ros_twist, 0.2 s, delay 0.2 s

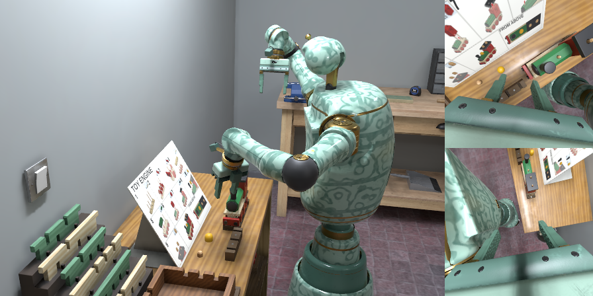R 270 -158 423, 4 33 -94, 99 -13 0, 80. L 429 231 168, 17 -25 -95, -81 -59 1, 52. Base. Camera 353 1619 843, 6 -93 -35, -100 -7 1

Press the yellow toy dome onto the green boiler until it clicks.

right_twist: {linear: {x: 0.000, y: 0.000, z: 0.000}, angular: {x: 0.00, y: 0.00, z: 0.00}}
right_gripper: {position: 0.080}
left_twist: {linear: {x: 0.049, y: 0.075, z: -0.113}, angular: {x: 0.02, y: 0.04, z: 0.95}}
left_gripper: {position: 0.052}
cmd_vel: {linear: {x: 0.000, y: 0.000}, angular: {z: 0.00}}
